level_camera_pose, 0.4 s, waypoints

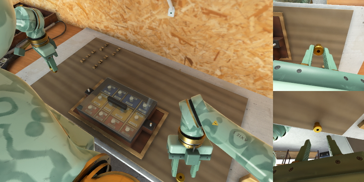R 142 545 131, -2 90 -44, 100 1 -3, 46. L -362 499 542, -1 100 0, -73 -1 68, 27. Base. Camera 639, 0 78 63, 100 0 0
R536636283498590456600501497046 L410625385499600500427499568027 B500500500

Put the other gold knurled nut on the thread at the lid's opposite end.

R536641282498590456600501497046 L431624375500600500405500530020
